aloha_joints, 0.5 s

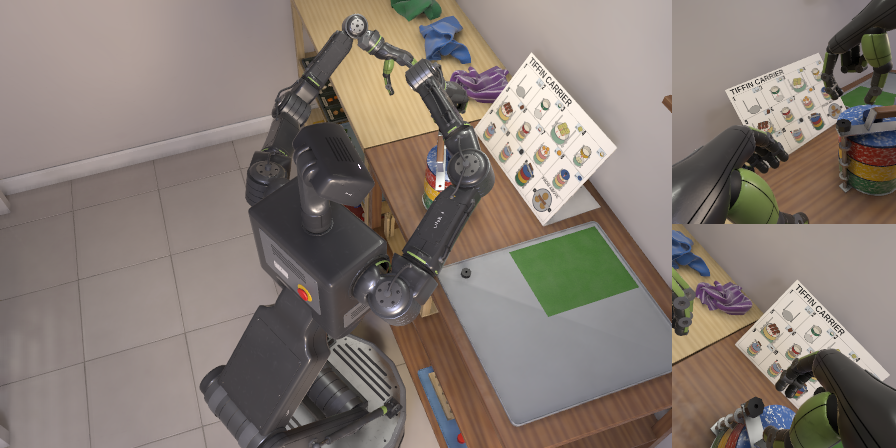R joints 114 -7 -93 61 77 -87 77, 560 104 1101, 2 0 -100, 99 -16 2, 40, tips 15 20 125, 24 75 125, 7 74 126, -10 40 66, -21 39 60. L joints 75 41 -33 58 97 -90 -19, 587 280 1069, -14 -44 -89, -77 62 -18, 60, tips 15 -9 125, 21 -85 125, 4 -84 125, -12 -85 122, -27 -87 109. Torso joints 369. Base. Camera -470 -662 2286, 38 47 -80, 74 -67 -4
[1.316, 0.724, -0.583, 1.014, 1.697, -1.572, -0.336, 0.63, 0.015, -0.009, 0.125, 0.021, -0.085, 0.125, 0.004, -0.084, 0.125, -0.012, -0.085, 0.122, -0.027, -0.087, 0.109, 1.994, -0.122, -1.623, 1.063, 1.343, -1.525, 1.340, 0.42, 0.015, 0.020, 0.125, 0.024, 0.075, 0.125, 0.007, 0.074, 0.126, -0.010, 0.040, 0.066, -0.021, 0.039, 0.060, 0.369, 0.000, 0.000, 0.000]

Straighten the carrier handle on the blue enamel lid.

[1.319, 0.723, -0.584, 1.012, 1.696, -1.573, -0.336, 0.63, 0.015, -0.009, 0.124, 0.021, -0.085, 0.125, 0.004, -0.085, 0.125, -0.012, -0.086, 0.122, -0.027, -0.086, 0.109, 2.050, -0.123, -1.666, 1.207, 1.338, -1.710, 1.775, 0.42, 0.015, 0.019, 0.125, 0.024, 0.075, 0.125, 0.007, 0.075, 0.126, -0.010, 0.040, 0.066, -0.021, 0.039, 0.060, 0.368, 0.000, 0.000, 0.000]
